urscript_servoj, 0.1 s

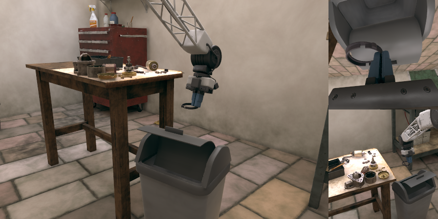R joints 6 58 14 59 -5 69 -11, 1075 -124 616, -34 -4 -94, 13 -99 0, 2. Camera 305 -675 862, 70 66 -28, 69 -73 1
servoj([0.1029, 1.0047, 0.2438, 1.0359, -0.0851, 1.1987, -0.1885])
rq_move(249)

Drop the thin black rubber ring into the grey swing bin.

servoj([0.1177, 1.0537, 0.2548, 1.0090, -0.0980, 1.1635, -0.2111])
rq_move(255)
